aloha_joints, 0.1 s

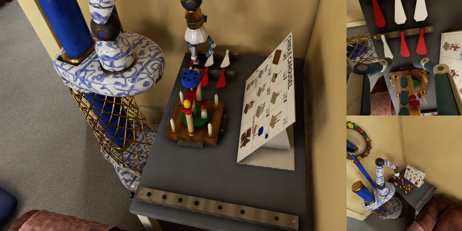R joints -27 14 2 132 3 31 47, 353 167 957, 2 5 -100, 93 -36 0, 50, tips 0 -38 146, 27 15 146, -26 15 146. Torso joints 578. Base. Camera 839 -630 1694, -43 49 -75, 84 52 -14
[-0.466, 0.243, 0.029, 2.311, 0.055, 0.544, 0.813, 0.35, 0.000, -0.038, 0.146, 0.027, 0.015, 0.146, -0.026, 0.015, 0.146, 0.578, 0.000, 0.000, 0.000]

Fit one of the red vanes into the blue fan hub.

[-0.444, 0.325, 0.113, 2.311, 0.059, 0.467, 0.602, 0.26, 0.000, -0.028, 0.144, 0.018, 0.010, 0.143, -0.017, 0.010, 0.143, 0.578, 0.000, 0.000, 0.000]
